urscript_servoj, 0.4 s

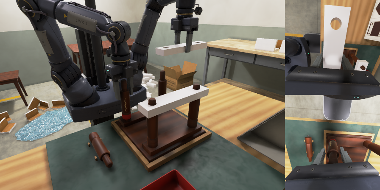R joints -21 25 12 97 -23 72 -146, 413 -58 178, 0 0 -100, -15 99 0, 48. L joints -3 9 13 82 -22 95 -75, 415 234 312, 0 0 -100, 100 -1 0, 54. Torso joints 523. Base. Camera 953 -308 458, -77 47 -44, 54 84 -3
servoj([-0.3677, 0.4345, 0.2103, 1.6849, -0.3998, 1.2539, -2.5519]) # right
rq_move(144) # right
servoj([-0.0566, 0.1559, 0.2224, 1.4254, -0.3765, 1.6556, -1.3170]) # left
rq_move(131) # left
set_torso([0.523])
set_base([0.000, 0.000, 0.0000])

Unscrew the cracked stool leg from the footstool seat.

servoj([-0.4368, 0.4310, 0.1210, 1.6844, -0.3687, 1.2442, -2.0751]) # right
rq_move(140) # left
